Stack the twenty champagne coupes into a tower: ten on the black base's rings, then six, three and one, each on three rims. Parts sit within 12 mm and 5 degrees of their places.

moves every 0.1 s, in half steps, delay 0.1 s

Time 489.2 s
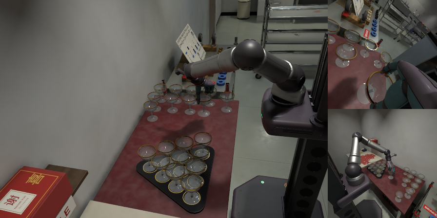C533 R537686553500600500560499580075t516502625i524592626m506592625r490542556l478541551e568592465

R465472363500470500500
R463474364500472500500
R465476363500472500500e574498448
R465478363498470501500
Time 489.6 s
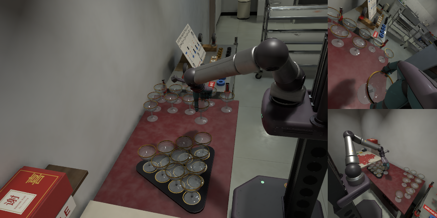C533 R531681530500600500545500589075t515502625i524592626m506592625r490543556l478542551e582589454

R465480363498470501500
R462484363498470501500
R462486363500470500500
R462488363499470498500
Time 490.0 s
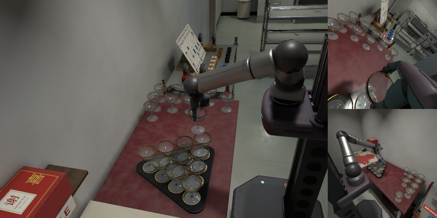C533 R525678508500600500530500595075t515502625i524592626m506592625r490543556l478542551e593589448

R464490362499470498500
R464490362500470500500
R464494362498470501500
R464496362498470501500
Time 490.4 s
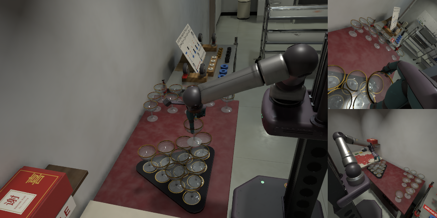C533 R518676485500600501513499599075t515502625i524592626m506592625r490543556l478542551e598591444

R464502366498470501500
R465506372498470501500e499538475
R472510392498472501500
R480514421500478500500
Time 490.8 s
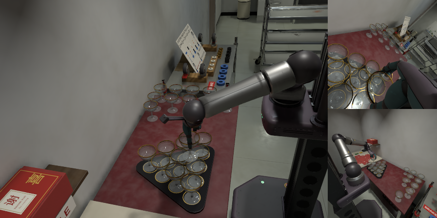C533 R511677462500600500496500600075t515502625i524592626m506592625r490543556l478542551e599596440

R489512453500486500500
hold
R499502494498496501500
hold
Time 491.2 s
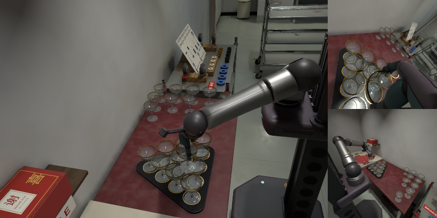C533 R509679451500600501486499599075t515502625i524592626m506592625r490543556l478542551e599600438

hold
R504498502
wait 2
R500506500
R496514498
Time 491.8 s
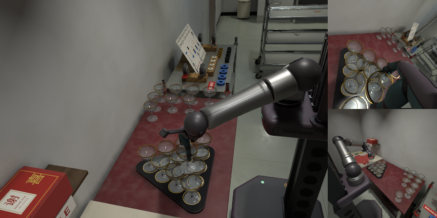C533 R509679451500600500485500599075t515502625i524592626m506592625r490543556l478542551e599600438

R495520496
R496520498
R500516500
R503512501t501515501i499492501m500493500
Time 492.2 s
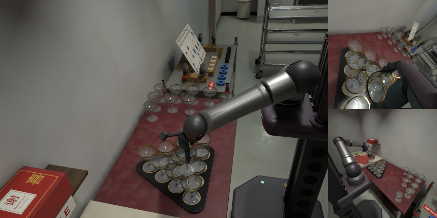C533 R508682451500600500485500599075t515502625i524592626m506592625r490543556l478542551e598601437

Rt500505500i500497500m500498500
R503500501t500499500i500501500m500501500
Rt500497500i500503500m500503500
Rt500495500i500505500m500505500
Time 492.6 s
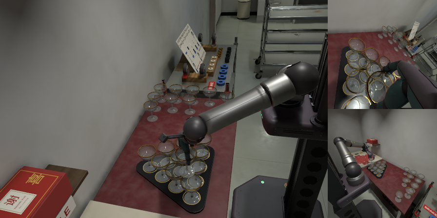C533 R508684451500600500485500599077t515501624i524593626m506593625r490543556l478542551e597602437

Rt500489499i500511499m500513500r500498504l501498502
Rt500491499i500508499m500510500r500499504l500499503
Rm500506500r500498507l501498506
Rt500499500
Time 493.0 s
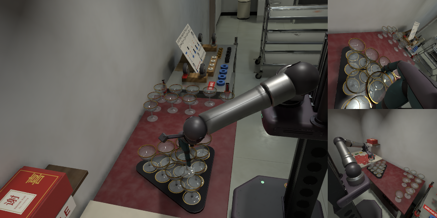C533 R508683451500600500485500599096t515491624i524603625m506604626r490541559l478540553e597602437

R501490502r500500504l500500503
R501478502r500500502l500500502
R502454503r500500502l500500502
R504432507
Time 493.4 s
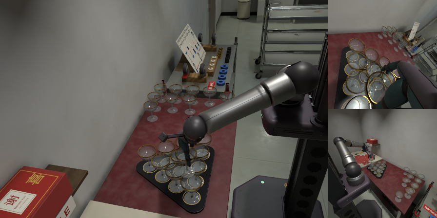C533 R508682451500600500485500599096t515490624i524604625m506605625r490541564l478540558e598602437

R505426525500498500500
R507440552500496500500r500500501
R511466586
R513492615502496499500
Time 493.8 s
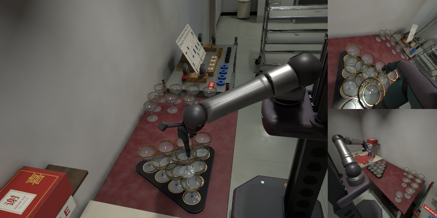C533 R508672454500600500484500599096t515490624i524604625m506605625r490541565l478540559e600596440

R516508632500496500500t500502501i499498501m500497500
R517520641500496500500
R518524642500496500500
R519528644500496500500i500499500e484482523
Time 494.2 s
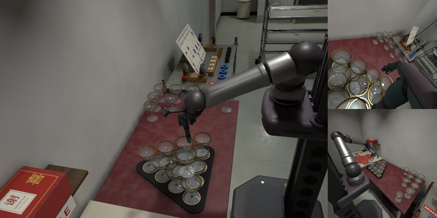C533 R510671470500600500482500598096t515490624i524603625m506603625r490541566l478540559e601589445

R518530642500496500500e476484523
R517530645501496502500
R518532642501496502500
R518532642503496501500
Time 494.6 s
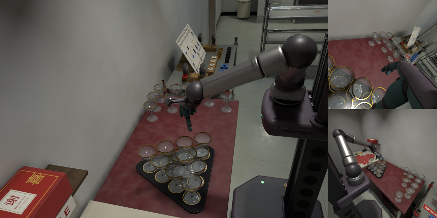C533 R512677497500600499480501598095t516492624i523601625m506602625r490541566l478540559e597585449

R518532642500496500500
R517532641500496500500
R518532642500496500500
R518534642501496502500
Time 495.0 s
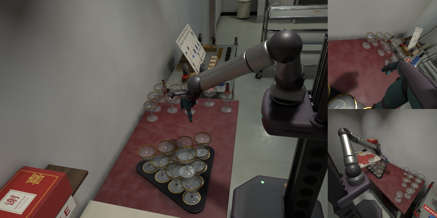C533 R515683520500600500477501597095t515492624i524601625m506602625r490541566l478540559e588583456

R518534642501496502500
R518534642501496502500
R517534641500496500500
R517534641500496500500
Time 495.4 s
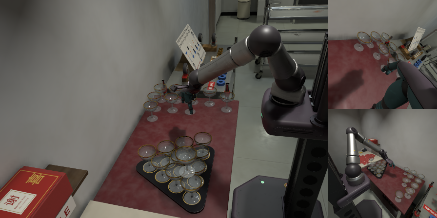C533 R517688543500600500475500597095t515492624i524602625m506602625r490541566l478540559e576582468

R518534642500496500500
R518534642501496502500
R518534642501496502500
R520536641501496502500
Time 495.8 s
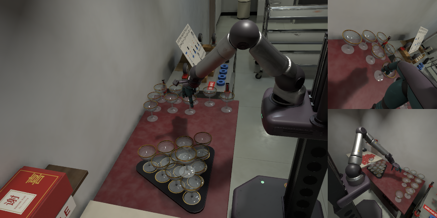C533 R519694566501600500472501596095t515492624i524602625m506602625r490541566l478540559e565582487

R518536638501496502500
R518536631501496502500
R515534609
R511532579
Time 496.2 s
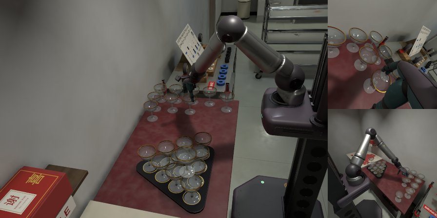C533 R522701589500600500470500595095t515492624i524602625m506602625r490541566l478540559e559584510

R506524545500498500500
R505514520500498500500
hold
hold
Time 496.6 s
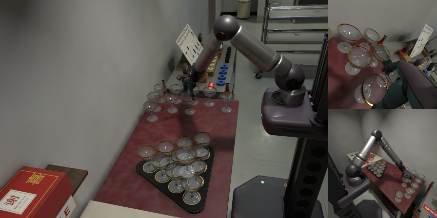C533 R523705599501600500469500595095t515492624i524602625m506602625r490541566l478540559e557587521

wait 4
R502498499
hold
hold
R502514499
R500528500
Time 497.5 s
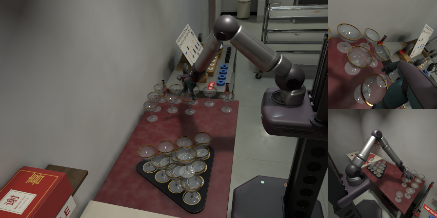C533 R523705599500600500469500595095t515492624i524602625m506602625r490541566l478540559e558587521

R500540500
R500540500t500506500i500494500m500494500
R503530501t500512500i500488500m500488500
R503520501t499512500i500488500m500488500
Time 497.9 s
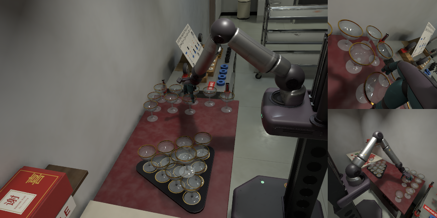C533 R523711599500600500469500595092t516493624i523600626m506601625r490541566l478540559e555590523

R503510501t499511500i500489500m500488500
Rt500504501i500500501m501500500
Rt501513502i500497501m500497500r500500497l500500498
Rt501521501i499494501m500494500
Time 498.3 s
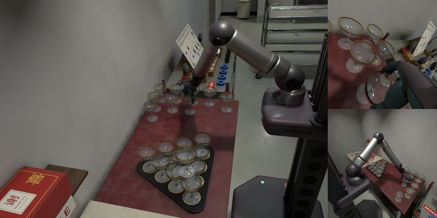C533 R523713600500600500469500595077t515499624i524591625m506592626r490541566l478540559e554592523

Rt501521500i499491500m500492499r500500497l501500497
Rt501520500i499489500m500490499r500500497
R502494499r500500497l501501498
R501480495500498500500l501501498
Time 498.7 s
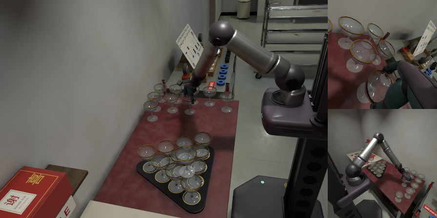C533 R523713599500600500469500595075t515503625i524592626m506593625r490540562l479540556e553592523

R501460478500490500500r500500497l500500498
R499436454500482500500l500500498
R497422423500472500500
R495420399500466500500r500501498l500501498
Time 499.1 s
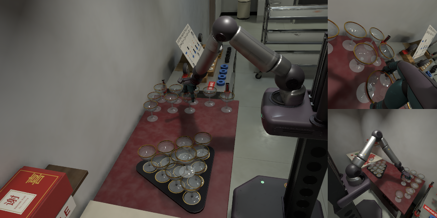C533 R523707595500600500463500593075t516503625i524592625m506593625r490540559l479540554e557587521

R495426380500460500500
R495434371498458501500
R494442367498456501500r499501498l500501499
R492448363498456501500
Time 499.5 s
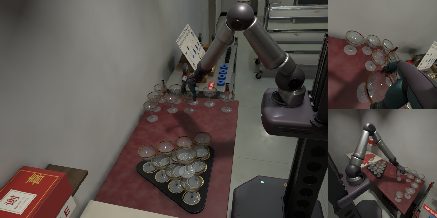C533 R521695576500600500443500582075t516503625i524592625m506593625r490541557l479541552e569574512

R494454362500456500500
R493458361500458500500
R493460361500458500500
R494462358498458501500
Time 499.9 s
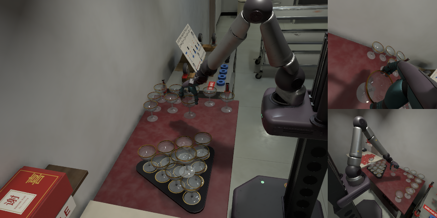C533 R520687553500600501425500566075t516503625i524592625m506593625r490542556l478542551e581566503

R495464360497456499500
R494468358497456499500
R494470358500456500500
R494472358500456500500
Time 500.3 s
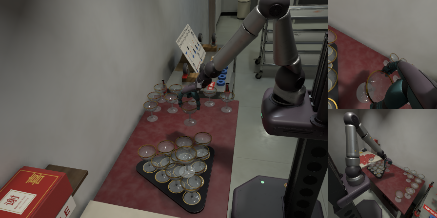C533 R518682530500600500411500546075t516503625i524592625m506593625r490542556l478542551e593562497

R494474358500458500500
R494476358498458501500
R493480356498456501500
R495484355498456501500
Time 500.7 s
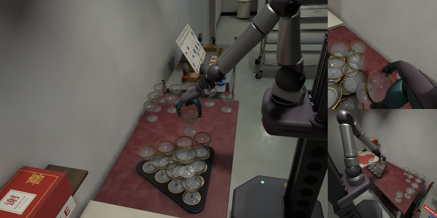C533 R517678506500600500403500523075t516503625i524592625m506593625r490542556l478542551e601560493

R495488360500456500500
R496496366500458500500
R496504389499462498500
R498512420497468499500
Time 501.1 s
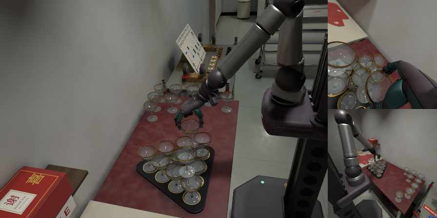C533 R515677483500600501400500498075t516503625i524592625m506593625r490542556l478542551e603560491

R498512453497478499500
R501508478498488501500
hold
hold
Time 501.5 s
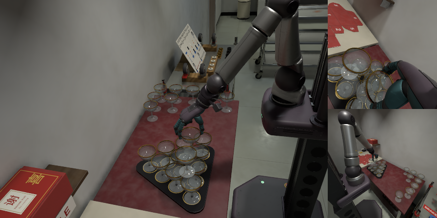C533 R515679475500600500401500486075t516503625i524592625m506593625r490542556l478542551e599560492

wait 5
R502498503
hold
hold
hold
R502504496
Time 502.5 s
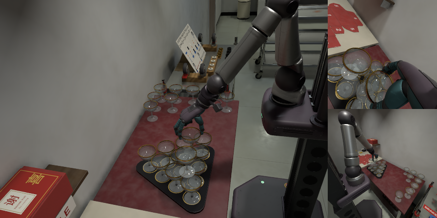C533 R515679475500600500401500486075t516503625i524592625m506593625r490542556l478542551e599560493

R500510493503500501500
R498516489
R498520489
R499520494
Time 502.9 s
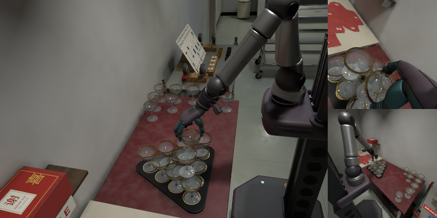C533 R515681473500600501401500486075t516503625i524592625m506593625r490542556l478542551e598561490

R501518497t501514500i499492501m500492500r500501500
R501508502500500500500t500505500i500497500m500497500
Rt500499500i500501500m500501500r500499500
Rt500497500i500503500m500503500r500499500
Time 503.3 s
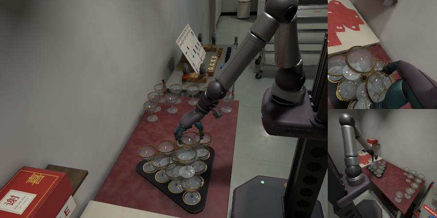C533 R514684473500600501401500486076t516501625i524593625m506593625r490542556l478542551e596563487

R503496501t500496500i500505500m500505500
Rt500490499i500511499m500512500r500500503l501498502
Rt500490499i500509499m500509500r500499504l500499502
Rt500493499i500505500r500499507l501498505
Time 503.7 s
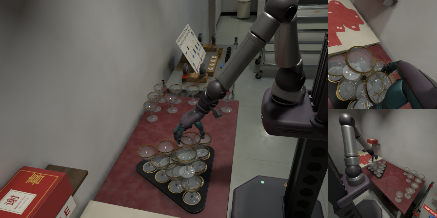C533 R514683473500600501401500486093t516494624i524602625m506602626r490541558l479541552e596563487

Rl500499504
R503492501r500500504
R503478501r500500502l500500502
R501460506r500500502
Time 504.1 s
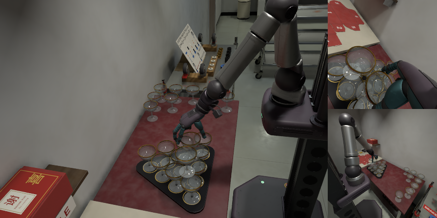C533 R514683473500600501401500486096t516489623i524602625m506604625r490540564l478540557e596563488

R498442513500498500500r500500502l500500502
R490442531t499500500
R479458556
R468484584500498500500l501500501
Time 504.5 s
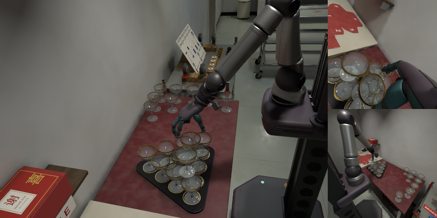C533 R513675475500600502401500485096t515489623i524602626m506604625r490540566l478539559e600560493

R457506606
R452518620498496501500t500505501i500501500m500499500e447512596
R450526629t500510502i500499500m500497500r500500499l500500499e443520605
R448528634t500504501i500501500m500499500r500499500l500499500e445528613
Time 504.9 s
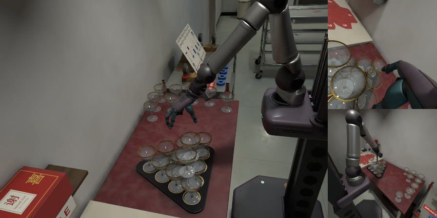C533 R506676492500600501401501483096t515492624i524603625m506604625r490540566l479539559e595560506

R447530635500498500500t500498500i500499500m500498500r500500501
R447532635r500500501l500500501
R448534634500498500500i500499500
R448534634499498503500
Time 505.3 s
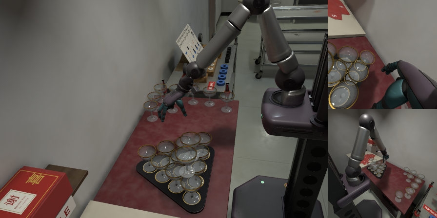C533 R497681513501600501402501482094t515492624i524601626m506602625r490540567l479539560e586565524

R448534634
R450534633498498501500
R449536631
R449536631500498500500
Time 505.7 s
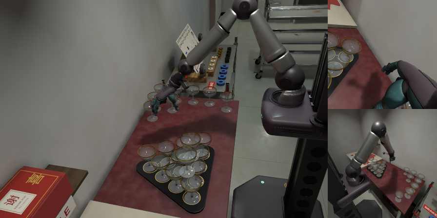C533 R488687535500600501402501481095t515492624i524601625m506602625r490540567l478539560e580574543

R448536630501498502500
R448536630501498502500
R448538630498498501500
R448538630498498501500
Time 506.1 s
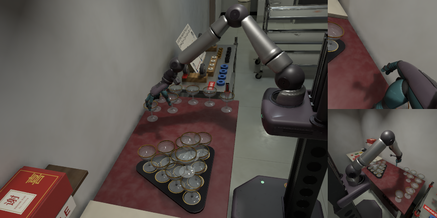C533 R479693556500600501402501480095t515492624i524601625m506602625r490540567l478539560e577586558

R448540630
R450540626501498502500
R454540619501498502500
R461536604501496502500
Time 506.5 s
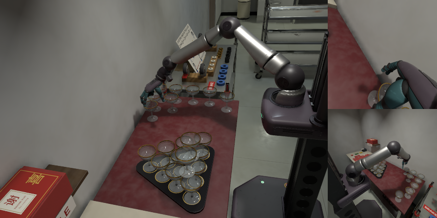C533 R470700577500600500402500478095t515492624i524601625m506602625r490540567l478539560e572602568

R471530577
R481522548
hold
hold
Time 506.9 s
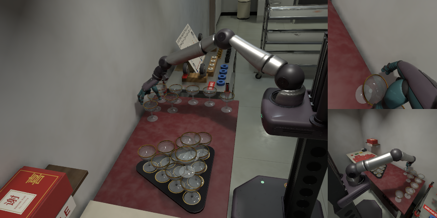C533 R465705590500600500403500477095t515492624i524601625m506602625r490540567l478539560e568617572

hold
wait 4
R501496497
hold
hold
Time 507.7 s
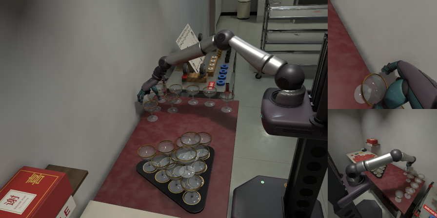C533 R465705590500600500403500477095t515492624i524601625m506602625r490540567l478539560e567618572

hold
R502514499
R502528499
R502540499
R502540499t500506500i500494500m500494500
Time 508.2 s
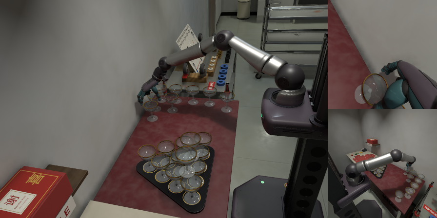C533 R465707590500600500403500477095t515492624i524601625m506602625r490540567l478539560e567619572

R502532496t500512500i500488500m500488500
R502520496t500511500i500489500m500488500
Rt500510500i500489500m500488500
Rt500506501i500499500m500499500r500500499l501500499
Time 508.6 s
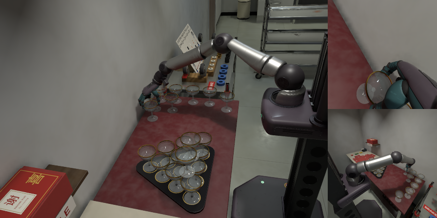C533 R465713590500600500403500477079t515499624i524593625m506593625r490540567l478539560e566623573

R502504499t501514502i499496501m500497500r500500497l501500497
Rt501522501i499493501m500494499
Rr500500497
Rt501521500i499488501m500489500r500500497l501500497
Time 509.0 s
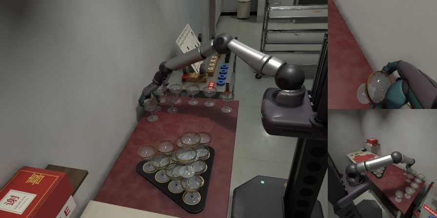C533 R465713590500600500403500477077t515501625i524593625m506593625r490540564l479539558e566623573

R502494496t501520500m500489500r500500497
R504480495500498500500r500500497
R506458483500496500500r500500497l500500498
R508428463500490500500
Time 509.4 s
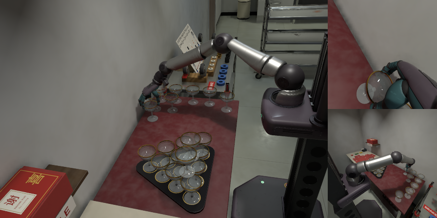C533 R465712590500600500403500476076t515502625i524593626m506592625r490540561l479539555e566622573

R515412434500486500500r500501497l500500498
R521408409500480500500
R525418388500478500500
R528428377499476498500t500520500r500501499l500501499
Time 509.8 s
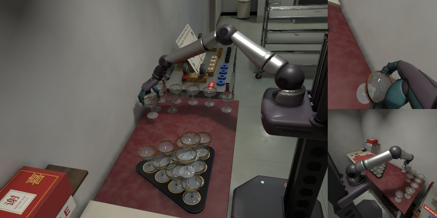C533 R467699579500600500405500469076t515502625i524593626m506592625r490540558l479539552e569611571

R528438368499476498500
R529446363499474498500
R531454362500474500500r499501499l500501499
R531460362500474500500
